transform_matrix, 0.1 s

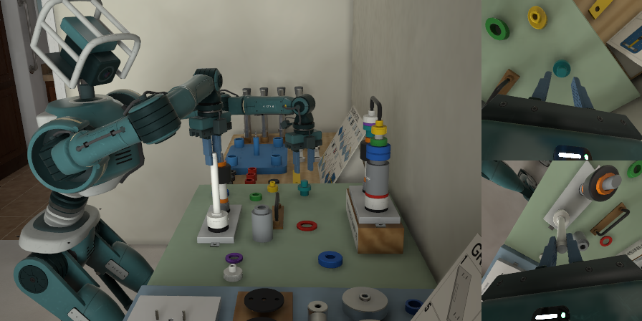R 373 -60 219, 0 1 -100, 60 80 1, 19. L 620 236 92, 0 0 -100, 87 50 0, 40. Base. Camera 577 -1297 596, -10 95 -29, 99 9 -5
right matrix: -0.800 0.599 0.003 0.373 0.599 0.800 0.010 -0.060 0.004 0.010 -1.000 0.219; gripper: 0.019
left matrix: -0.501 0.865 -0.004 0.620 0.865 0.501 0.003 0.236 0.004 -0.002 -1.000 0.092; gripper: 0.040
base: 0.000 0.000 0.000

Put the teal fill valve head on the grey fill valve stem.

right matrix: -0.401 0.916 -0.010 0.374 0.916 0.401 0.009 -0.062 0.012 -0.005 -1.000 0.220; gripper: 0.000
left matrix: -0.501 0.865 -0.004 0.620 0.865 0.501 0.003 0.236 0.005 -0.002 -1.000 0.092
